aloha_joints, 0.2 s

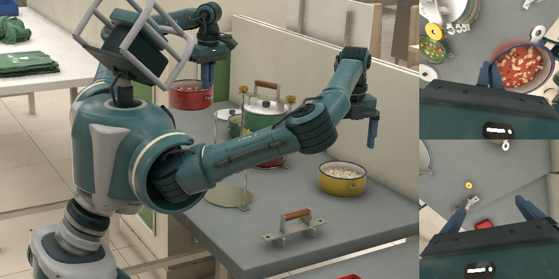R joints 124 40 -104 79 -68 104 -35, 501 -252 1029, 1 -2 -100, 96 -29 2, 110. L joints 140 51 -108 101 -56 106 -29, 386 252 1061, 0 0 -100, -98 -19 0, 5. Torso joints 246. Base. Camera -504 -1372 1584, 45 82 -35, 88 -48 3
[2.445, 0.897, -1.884, 1.770, -0.976, 1.842, -0.507, 0.05, 2.167, 0.698, -1.809, 1.370, -1.179, 1.812, -0.614, 1.00, 0.246, 0.000, 0.000, 0.000]

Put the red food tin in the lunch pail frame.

[2.469, 0.742, -1.855, 1.695, -0.885, 1.832, -0.461, 0.00, 2.165, 0.699, -1.809, 1.372, -1.179, 1.810, -0.613, 1.00, 0.247, 0.000, 0.000, 0.000]
